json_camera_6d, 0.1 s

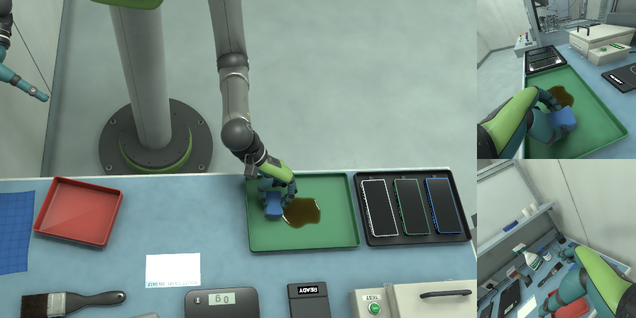R -415 -81 786, 61 77 20, -70 64 -31, 96, tips 15 -12 123, 21 106 124, 4 106 125, -13 107 122, -28 104 102. L 92 107 1065, -5 80 60, -99 3 -13, 29, tips 15 -23 125, 24 -67 125, 7 -68 126, -10 -41 64, -22 -39 58. Camera 1878, 10 -43 -90
{"right": {"position": [-0.415, -0.081, 0.786], "rotation": [0.368, -0.046, -0.929, -0.704, 0.639, -0.311], "gripper": 0.096, "thumb": [0.015, -0.012, 0.123], "index": [0.021, 0.106, 0.124], "middle": [0.004, 0.106, 0.125], "ring": [-0.013, 0.107, 0.122], "little": [-0.028, 0.104, 0.102]}, "left": {"position": [0.092, 0.107, 1.065], "rotation": [0.123, 0.604, -0.787, -0.991, 0.032, -0.130], "gripper": 0.029, "thumb": [0.015, -0.023, 0.125], "index": [0.024, -0.067, 0.125], "middle": [0.007, -0.068, 0.126], "ring": [-0.010, -0.041, 0.064], "little": [-0.022, -0.039, 0.058]}}

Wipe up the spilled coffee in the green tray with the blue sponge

{"right": {"position": [-0.415, -0.081, 0.786], "rotation": [0.369, -0.045, -0.928, -0.704, 0.638, -0.311], "gripper": 0.096, "thumb": [0.015, -0.012, 0.123], "index": [0.021, 0.106, 0.124], "middle": [0.004, 0.106, 0.125], "ring": [-0.013, 0.107, 0.122], "little": [-0.028, 0.104, 0.102]}, "left": {"position": [0.090, 0.109, 1.072], "rotation": [0.122, 0.603, -0.789, -0.991, 0.033, -0.129], "gripper": 0.014, "thumb": [0.015, -0.028, 0.124], "index": [0.024, -0.065, 0.125], "middle": [0.007, -0.065, 0.125], "ring": [-0.010, -0.041, 0.065], "little": [-0.021, -0.039, 0.058]}}
